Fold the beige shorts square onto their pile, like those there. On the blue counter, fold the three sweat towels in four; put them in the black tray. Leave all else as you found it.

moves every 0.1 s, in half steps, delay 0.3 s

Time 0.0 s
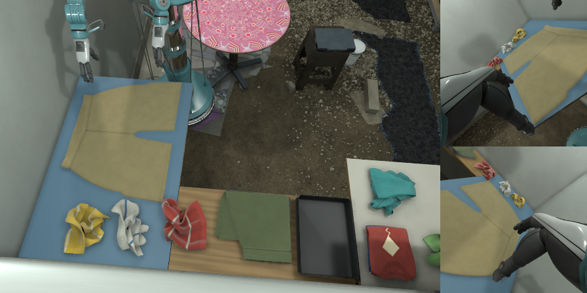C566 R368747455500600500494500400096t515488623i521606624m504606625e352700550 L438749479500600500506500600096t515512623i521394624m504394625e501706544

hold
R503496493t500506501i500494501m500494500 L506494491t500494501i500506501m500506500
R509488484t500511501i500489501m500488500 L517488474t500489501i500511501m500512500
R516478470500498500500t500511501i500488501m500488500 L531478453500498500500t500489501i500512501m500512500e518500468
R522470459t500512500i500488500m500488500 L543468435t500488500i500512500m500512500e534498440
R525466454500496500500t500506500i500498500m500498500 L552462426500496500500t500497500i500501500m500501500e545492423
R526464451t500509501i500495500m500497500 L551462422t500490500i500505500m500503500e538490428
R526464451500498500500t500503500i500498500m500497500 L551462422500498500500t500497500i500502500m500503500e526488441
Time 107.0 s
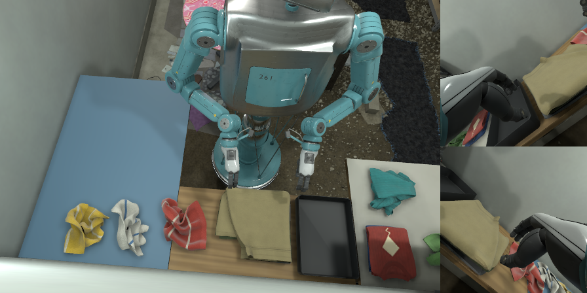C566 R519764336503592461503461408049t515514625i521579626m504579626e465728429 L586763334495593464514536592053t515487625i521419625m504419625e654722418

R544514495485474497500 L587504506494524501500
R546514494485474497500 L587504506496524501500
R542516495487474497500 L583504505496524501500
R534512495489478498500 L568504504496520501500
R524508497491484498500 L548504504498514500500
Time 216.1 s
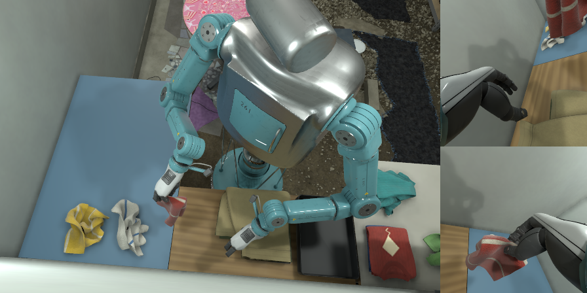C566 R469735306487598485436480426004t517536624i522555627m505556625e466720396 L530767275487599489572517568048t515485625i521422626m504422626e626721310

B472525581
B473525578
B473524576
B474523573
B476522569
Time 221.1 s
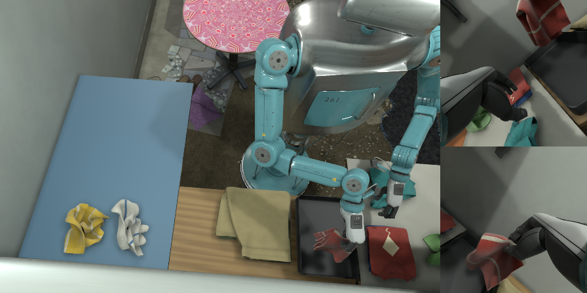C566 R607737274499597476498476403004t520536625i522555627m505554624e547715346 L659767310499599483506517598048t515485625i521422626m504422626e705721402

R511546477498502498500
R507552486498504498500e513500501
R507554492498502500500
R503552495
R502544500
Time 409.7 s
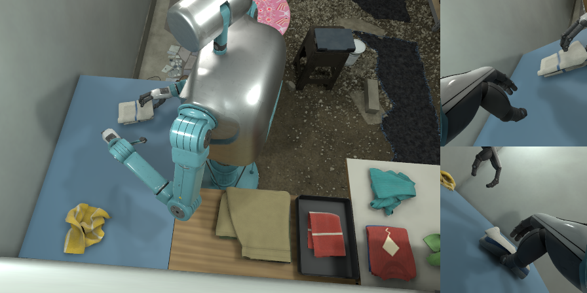C566 R418793438431569479433428481048t515515625i521578625m504579625e531748461 L397767377485598514570521432047t515484624i521422625m504422625e474741307

R511498504503500493500
R517494504506500489500
R519492504506500482500
R513490505506500480500
R507490503504500483500
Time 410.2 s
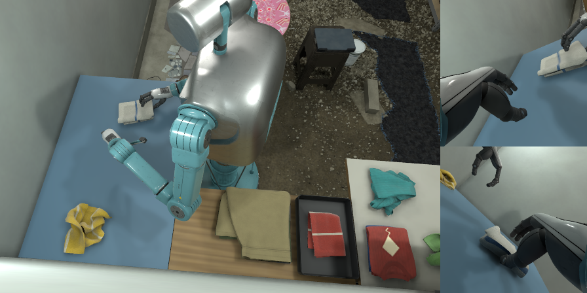C566 R420793438433572480431431480048t515515625i521578625m504579625e533747465 L397767377485598514570521432047t515484624i521422625m504422625e474741307

R502488500504500483500
R498490498506500480500
R496490499506500480500e446472573
R494490499506500480500e444472561
R492490500506500480500e446472546
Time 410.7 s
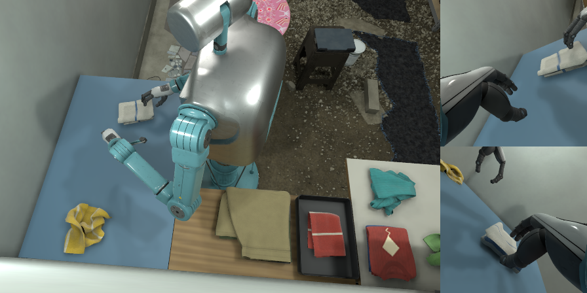C566 R423790439446583485420444477048t515515625i521578625m504579625e528742484 L397767377485598514570521432047t515484624i521422625m504422625e474741307

R491488496506498480500e448476534
R489486496506498480500e449478527
R487486497504500481500e449480521
R487488497503500485500
R491492496504500489500
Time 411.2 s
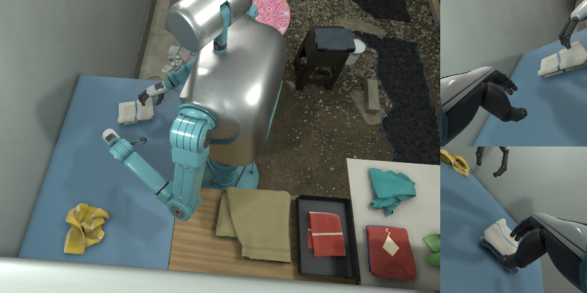C566 R421788439462592490412461474048t515515625i521578625m504579625e515736496 L397767377485598514570521432047t515484624i521422625m504422625e474741307

R495496497
R498498498
hold
hold
R499502496500504498500
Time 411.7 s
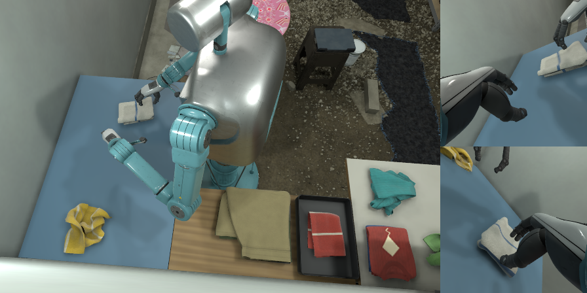C566 R420786438472596492408471473048t515515625i521578625m504579625e508733497 L397767377485598514570521432047t515484624i521422625m504422625e474741307

R496506491499508496500
R496516489499514494500
R494522489501516494500
R496526493
R495526497
R498528498
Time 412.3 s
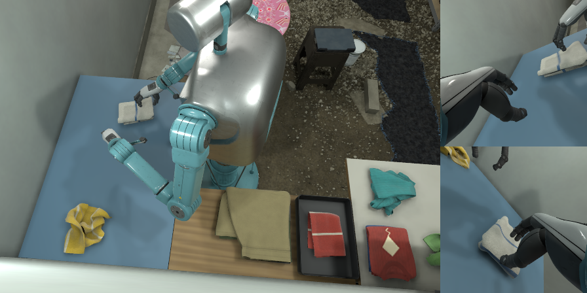C566 R419788436474596494406474480048t515515625i521578625m504579625e507737492 L397768377485598514570521432047t515484624i521422625m504422625e474741307

R498526498
R498522500
R498516500
hold
hold
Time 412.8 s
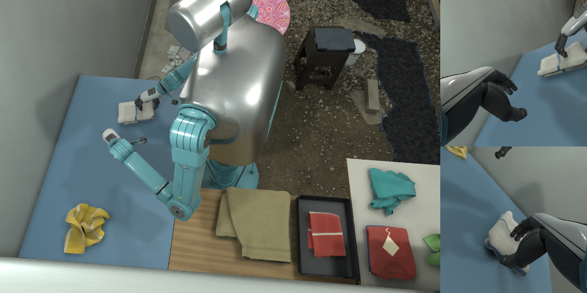C566 R418796436475597495405475482048t515515625i521578625m504579625e507739489 L397767377485598514570521432047t515484624i521422625m504422625e474741307

R500500500
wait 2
R500502500t500505500i500495500m500495500
R502502500
R504502501t500505500
R506502501t500505500i500496500m500495500
R506502501500502500500t500505500i500496500
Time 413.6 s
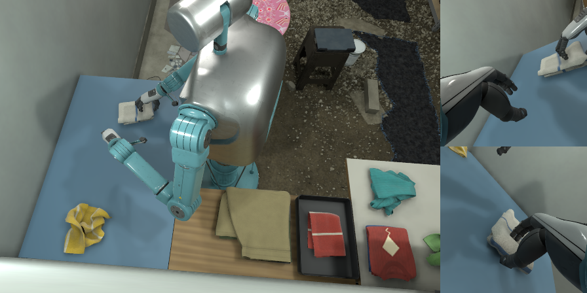C566 R418797436475597495405474482044t515517625i521576625m504576625e508739488 L397767377485598514570521432047t515484624i521422625m504422625e474741307

R504502501t500505500i500496500m500495500
R504502501t500505500i500496500m500495500
R504504501t500505500i500496500m500495500
R504504501t500506500i500495500m500495500
R504504501t500506500i500495500m500495500
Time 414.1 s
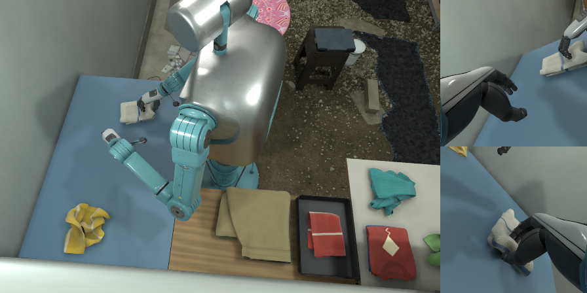C566 R419797436475597495405474483032t515523625i521571625m504571625e509739488 L397767377485598514570521432047t515484624i521422625m504422625e474741307

R507502503t499506500i500495500m500494500
R507504503t499506500i500494500m500494500
Rt500507499i500493499m500493499
R504506501t500508499i500493499m500492499
R507506503502500500500t500504499i500492499m500497499
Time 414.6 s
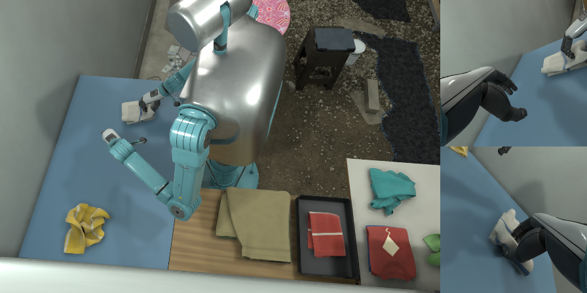C566 R420797436475597495405474483021t515530625i521566626m504565626e510739488 L397767377485598514570521432047t515484624i521422625m504422625e474741307

R509506502t500504499i500497500m500497499
Rt502516495i500490497m500493497
R506508501t503527490i499483493m500489495
Rt504533486i499479491m501486494
R504506501m501488495
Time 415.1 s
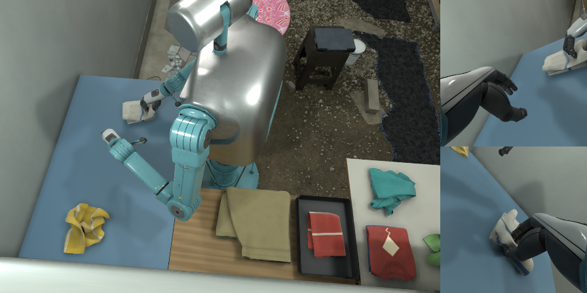C566 R421798436474596496405474482017t515531625i521563626m504563626e511740488 L397767377485598514570521432047t515484624i521422625m504422625e474741307

hold
hold
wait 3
R500498500 L498500511500504500500
R496488499 L497500523498508498500
R487474497499500496500e478490513 L495500534497512497500
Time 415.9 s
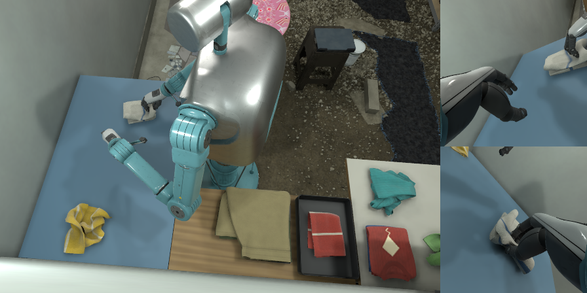C566 R422798436474596496405474483009t514537624i522560625m505561625e512740488 L397767377485598514570521432047t515484624i521422625m504422625e474741307

R481458496499500496500e468486515 L492498541497514497500
R477450497 L492498541497514497500
R479448496500502498500 L495498536498512498500
R479448498500504498500 L498498529498512498500
R477448497500504500500 L497498525500510498500
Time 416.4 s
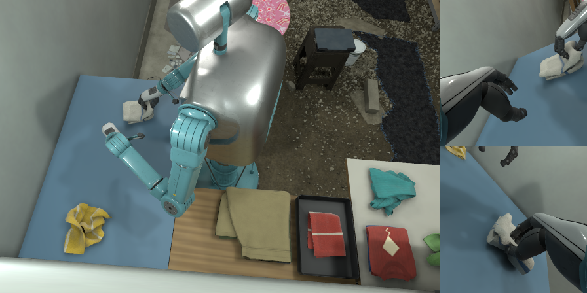C566 R418790436476597496405476483008t514537624i522559625m505560625e507737491 L396767385488598513564518425047t515484624i521422625m504422625e466741312

R477450497500504500500 L494498522500508500500
R477450499500504500500 L496500521500508500500
R478448501500504500500 L498500521500508500500
R480448500500506500500 L498500521500508498500
R480448500500510500500e471490496 L496498521500508498500
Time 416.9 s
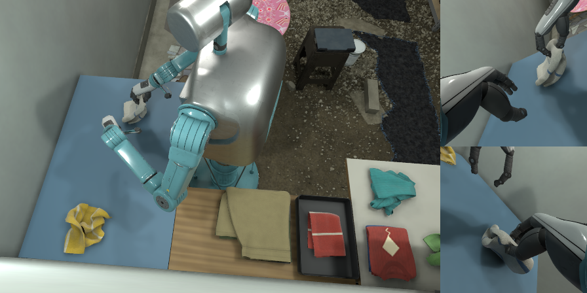C566 R413776435477597496404476487008t514537624i522559625m505560625e500735491 L395767392490599513557517419047t515484624i521422625m504422625e460741315

R480448502500512500500 L497498523498508500500
R481450506500516500500 L497500525498508500500
R481450508500520502500 L497500525498508498500
R482450512500524502500 L495498524498508498500
R483450516502524500500m500489495 L495498524498510498500
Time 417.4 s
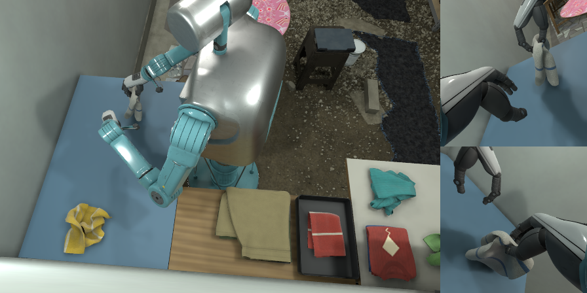C566 R407762436477597499403476498008t513537624i522559625m505560625e493733490 L394767398492599513550515415047t515484624i521422625m504422625e456741319

R488450519502524500500 L495500526498510498500
R490452522500526500500i498483493 L498498527498510498500
R495458526500530500500e477492489 L497498525498510498500
R500466529500532500500 L497500523498510498500
R503470532500532500500t507529487 L497500523498510500500
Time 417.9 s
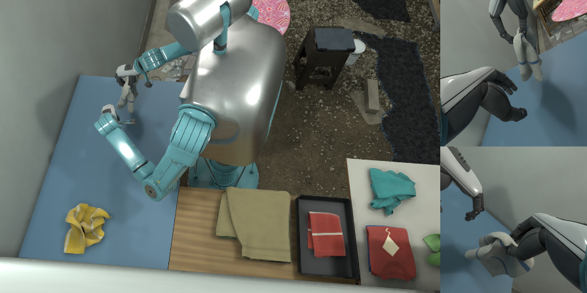C566 R404750441476597504404476517007t512537624i522558624m505560625e487732485 L393767404494599511543512411047t515484624i521422625m504422625e450740325

R504472538502530500500 L496500521500510500500
R505472544502530500500 L496498521500508498500
R506476548500530500500 L496498521498508498500
R507480550500530500500m500488495 L498498521498508500500
R508482547502526500500 L498500519498508500500
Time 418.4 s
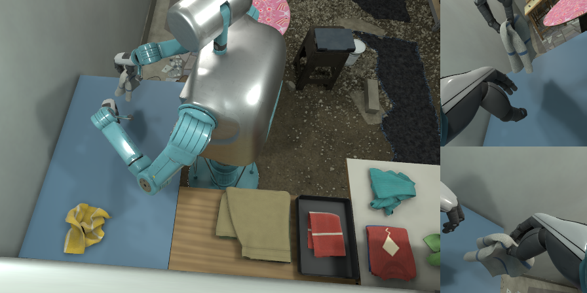C566 R404742450479597510413476543007t510537624i522557624m505560625e483731483 L392766410496599510536511407047t515484624i521422625m504422625e446738330

R508486539502522500500 L499500515498506498500
R506490529500516500500 L498500511500504498500
R503496516500508500500 L499500504500502500500
R501498506
hold
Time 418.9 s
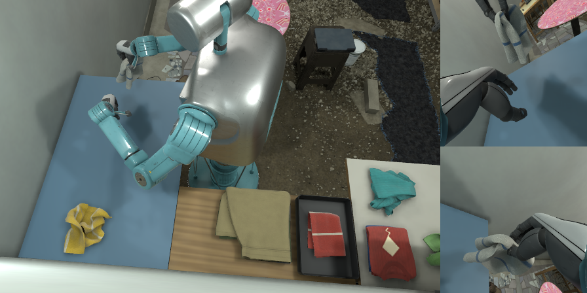C566 R406737461481597514424476560006t509537624i522556624m504560625e482730484 L392766415498600508530509405047t515484624i521422625m504422625e442737334

hold
hold
hold
hold
hold
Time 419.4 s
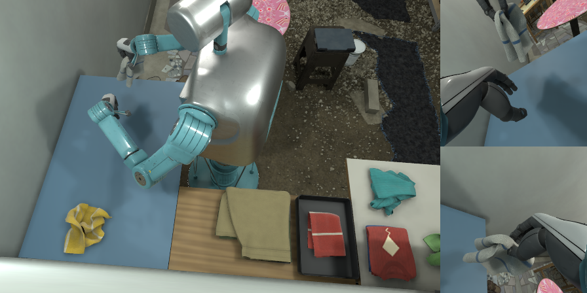C566 R407737462481597515424476561006t509537624i522556624m504560625e482730484 L392766415497600508530509405047t515484624i521422625m504422625e442737334

hold
hold
hold
hold
hold
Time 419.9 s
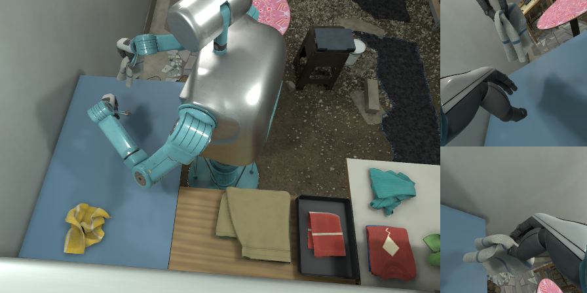C566 R407737462481597515424476561006t509537624i522556624m504560625e482730484 L392766415497600508530509405047t515484624i521422625m504422625e442737334

hold
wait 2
B499500504
B497499512
B495499522
B492499531
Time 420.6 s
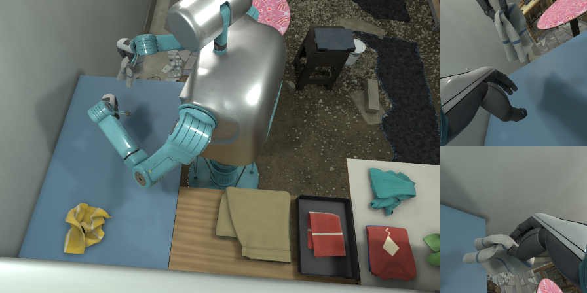C566 R406737462481597515424476561006t509537624i522556624m504560625e482730484 L392766414497600508530509405047t515484624i521422625m504422625e443737333

B490498539
B488497547
B487497555
R500500500 B485497561
B484496566
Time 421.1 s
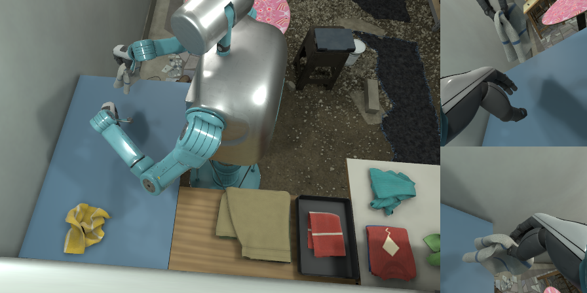C566 R403737449480597513418476552006t509537624i522556624m504560625e475730478 L394766400496600508540509409047t515484624i521422625m504422625e456737324

Ri498484493 B483496571
B482496575
B481496578
B480495579
B480495580
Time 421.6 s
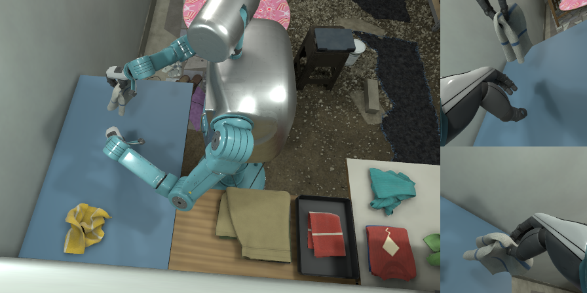C566 R402737419477597507408476530007t510537624i520557624m504560625e464730465 L405766370494600507562509422047t515484624i521422625m504422625e485737311

B481495579
B482495577
B482496574
B483496571
B484496566
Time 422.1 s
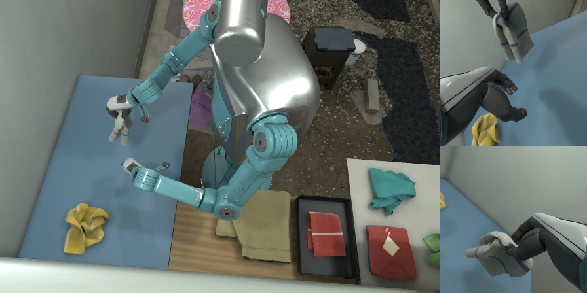C566 R410737384476597500403476501007t512537624i519557624m504559625e455730446 L428766338493600505582509444047t515484624i521422625m504422625e522737306

B485497560
B487498553
B489498546
B491498538
B493498529
